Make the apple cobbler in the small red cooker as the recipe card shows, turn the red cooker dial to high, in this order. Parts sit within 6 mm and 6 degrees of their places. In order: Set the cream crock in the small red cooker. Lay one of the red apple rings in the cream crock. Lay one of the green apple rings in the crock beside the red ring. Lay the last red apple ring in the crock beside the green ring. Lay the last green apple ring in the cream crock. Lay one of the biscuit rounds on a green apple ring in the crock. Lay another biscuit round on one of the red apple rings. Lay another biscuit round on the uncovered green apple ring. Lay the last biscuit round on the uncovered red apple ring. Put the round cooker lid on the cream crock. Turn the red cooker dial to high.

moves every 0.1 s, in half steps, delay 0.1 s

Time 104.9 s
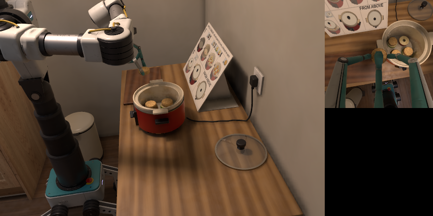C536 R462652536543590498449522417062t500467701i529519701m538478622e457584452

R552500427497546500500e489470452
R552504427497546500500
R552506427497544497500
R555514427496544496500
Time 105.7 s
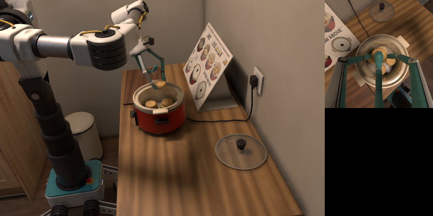C536 R482656508536590474413522456062t500467701i529519701m538478622e454582439

R522606471497514497500
R510602487
R504588496500502497500
R501564499
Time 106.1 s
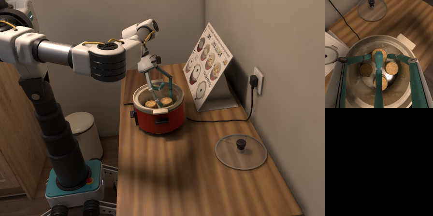C536 R487673501533589468409522466062t500467701i529519701m538478622e453591437

R500544500
R499522501
hold
hold
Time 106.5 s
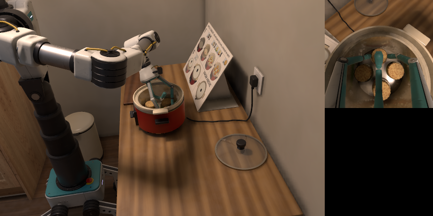C536 R488682500534588468409523466062t500467701i529519701m538478622e452595438

hold
R497498500t500493500i507504500
Rt500492500
Rt500491501i508505501
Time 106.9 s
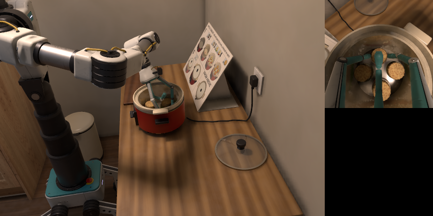C536 R487683500534588468409523466067t500463700i532520701m538478622e452596438

Rt500493500i504502500
Rt500498499i501499499
hold
Rt500502499i499499499
hold
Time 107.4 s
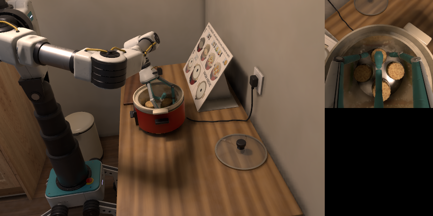C536 R487683500534588468409523466073t500457700i537522700m538478622e452596438

hold
R496480504t500501500i499499500m454527567
R494460506t500501500i500500499m429541576
R491432508t500499500m436537553e504462496
R490412510t500499500i501500500m465520513
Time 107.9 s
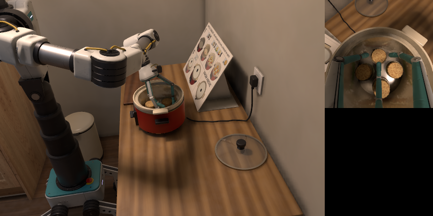C536 R487680501534588469409523466044t500458700i536521700m498501687e452595438

R496392507500498500500
R504382499500496503500
R529388478500490503500
R552406455500484503500
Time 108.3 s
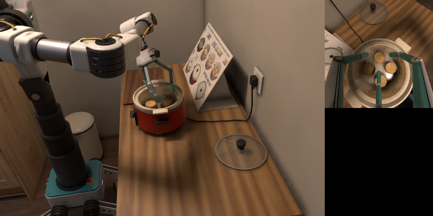C536 R487662501534589469409523465072t500457699i537521700m463521700e453586437

R574436436500480503500
R586460425501476504500
R595484419501474504500
R597500417501474501500
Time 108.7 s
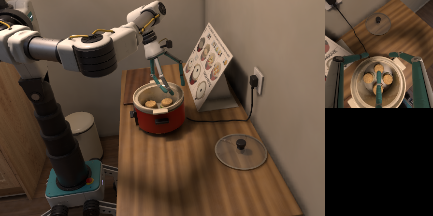C536 R500651491536590474414521454072t500457699i537521700m463521700e448579427

R599512418501474501500
R596518418501474501500
R595524419503474500500
R593530421501474499500
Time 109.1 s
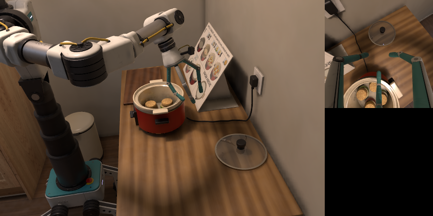C536 R517654477537591481421520442072t500457699i537521700m463521700e443580417

R592536422500474497500
R590544424500474497500e489520486
R587552426500474497500
R582558429501474499500
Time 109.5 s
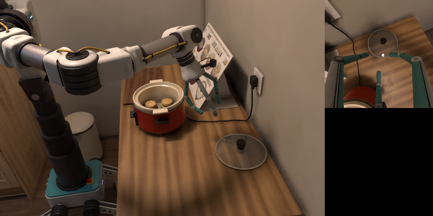C536 R534661464539591487431520431072t500457699i537521700m463521700e440583414

R573562437500476497500
R564560446500478497500
R549554458500482497500
R536542468500486497500
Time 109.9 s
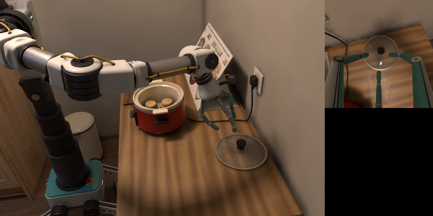C536 R547671454541591493441520422072t500457699i537521700m463521700e441588415

R519524482
R507510493500496497500
hold
hold
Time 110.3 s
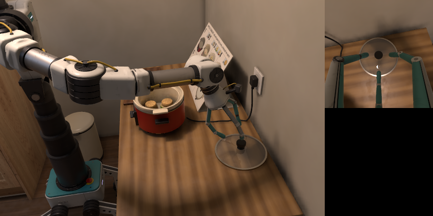C536 R551676450542591495445521419072t500457699i537521700m463521700e441592416

hold
R504512501t500506500i495498500m505498500
R513528502t500510500
R520544500t500505500i495497500m504497500
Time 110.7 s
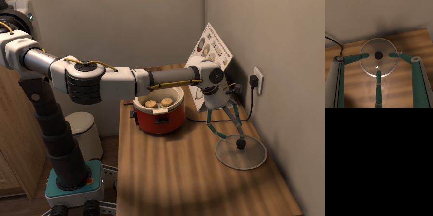C536 R552677450542591495445521419066t500461700i534520700m466520700e441592416

R523550500t500504500i496497500m504497500
R521546499i497498499m503498499
R516538499t500509498i491495498m510495498
R511528500t500502500i497498500m503498500
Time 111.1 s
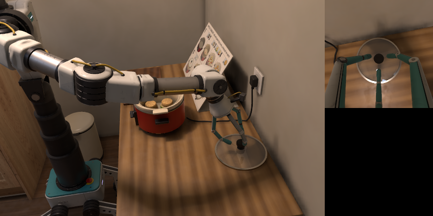C536 R556686450542591495445521419053t500468699i529517699m471517699e444597421

R506520500t500498501i501501501m499501501
Rt500496501
R500502503i502501500
hold
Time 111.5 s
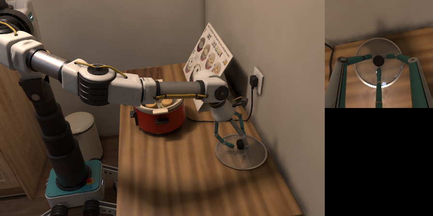C536 R557690450542591495445521419052t500468700i528516700m472516700e445599424

hold
hold
Rt500503500i498499500m502498500
Rt500509500i493496500m507495500
Rt500512500i490494500m510494500
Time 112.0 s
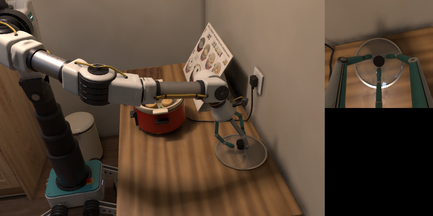C536 R558690450542591495445521419049t500470700i527516699m473515700e445599424

Rt500510500i490494500m510495500
Ri496498500m505498500
Rt500504499i496498499m503498499
Rt500510497i488493496m511494496
Rt500516494i481488492m518489492
R496494501t500515495i482489493m517490493
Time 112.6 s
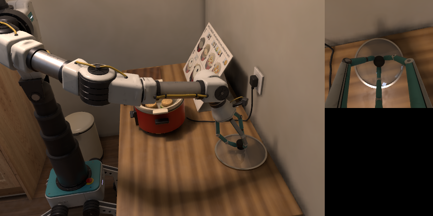C536 R558690450542591495445521419029t500479700i519512699m483510699e445599424

R489482505t500511496i486490495m513492495
R481464512t500511497
R473442521t500513496i484489494m515491494
R467426526t500514496i482487493m517490494
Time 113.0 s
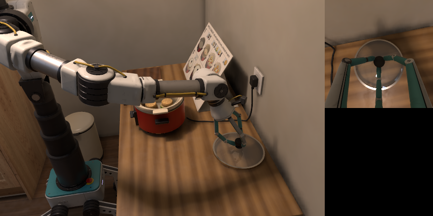C536 R556687451542591495445521419028t500480699i518512699m484509699e444598423

R456410532t500516495i481485492m519490493
R449400539
R441392543
R436390546i481485492m518490493
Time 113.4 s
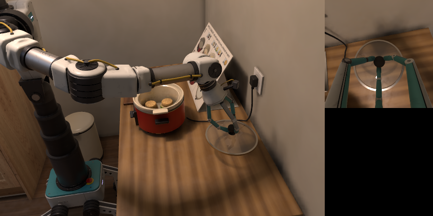C536 R549673456543590495446521419027t500481699i518512699m484509699e442591417

R430394551500498500500
R426398555
R419406560e482458476
R414416564500498500500i481484492e485462481
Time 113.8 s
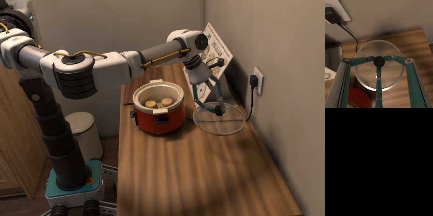C536 R538656464543590495446522418027t500481699i518512699m484509699e438584411

R406434569e487468487
R401446574500496500500
R396460576500496500500
R393466576500494500500
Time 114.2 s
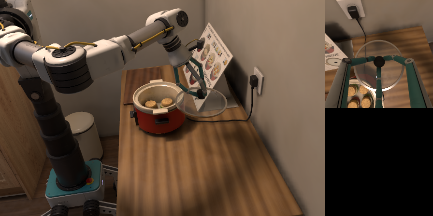C536 R522645476544590496448522418027t500480699i518511699m485509699e436577408

R394468578
R394466578500496500500i481483491m518491493
R393468579500496500500
R394472578499494499500e518480521
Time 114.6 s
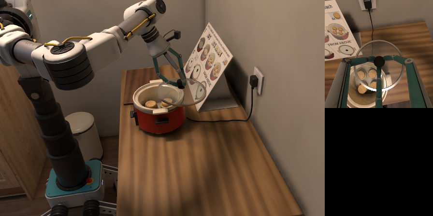C536 R504640488545589497450523416027t500480699i519511699m485509699e436575409

R393490576
R400512572499496499500
R419542560
R443566542500498500500i481484492m516490494
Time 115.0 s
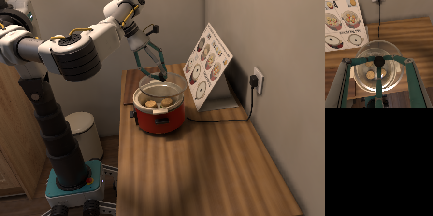C536 R487640501546589498453523415027t500480699i519511699m485509698e440573414

R466574522
R481570512
R491552506
R494536503
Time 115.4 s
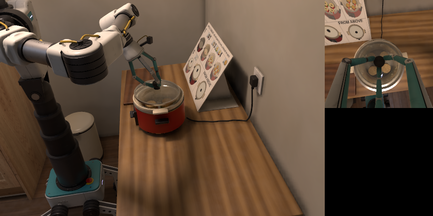C536 R481652505546589499453523415027t500480699i519511699m485509698e443578418

R496518501
hold
hold
hold
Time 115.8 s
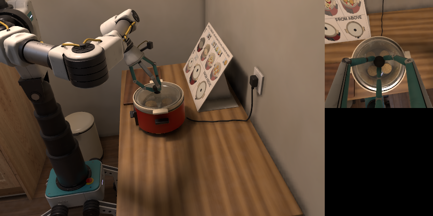C536 R481656505546589499453523415027t500480699i519511699m485509699e443581418

R499500501t500508498i490491496m508495497
Rt500501500i500500501m500500501
Rt500499500i501500500m499500500
R497496503t500499500i501500500m499500500
Rt500498500i501501499m499501499
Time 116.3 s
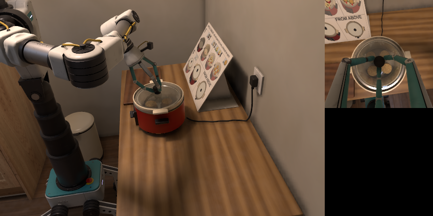C536 R481656505546589499453523415031t500478699i521512700m483510700e443581418

Rt500498499i502501499m498501499
Rt500492500i507504500m491505499
Rt500491501m488507500
Rt500493501m492504501
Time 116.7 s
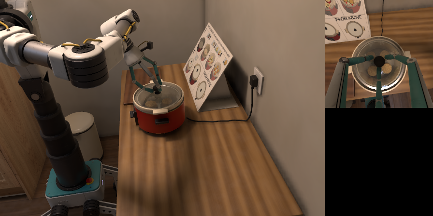C536 R481656505546589499453523415044t500472699i525515699m476514699e443581418

hold
R491490503499498501500
R480476503496498501500e500480500
R457466505492496500500
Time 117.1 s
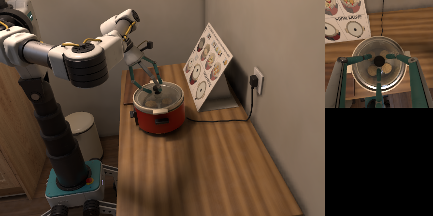C536 R480656505546589499454522414052t500468700i528516699m471517700e444581418

R429466507486496500500m501500500
R401480510482494501500
R381496510480496503500
R373516509479494504500e537500570
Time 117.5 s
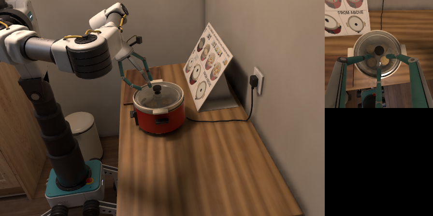C536 R468651505546589493456516412052t500468700i528516699m472517700e446577422

R370534509479494504500e542486593
R380554511477494502500e548466621
R392574510476494504500e545468641
R416592509476494504500e538500633
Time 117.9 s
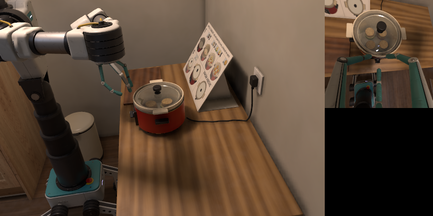C536 R447658506545588484459504409052t500468700i528516699m472517700e453575439

R443602505477496505500
R466596502483496505500
R483582500487496504500
R493556501
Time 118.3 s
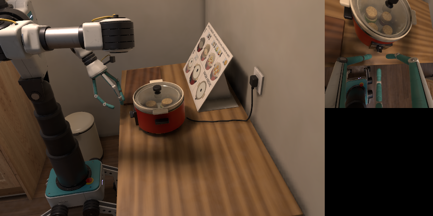C536 R438674506544586474462492408052t500468700i528516699m472517700e458579460

R496530501
hold
hold
hold
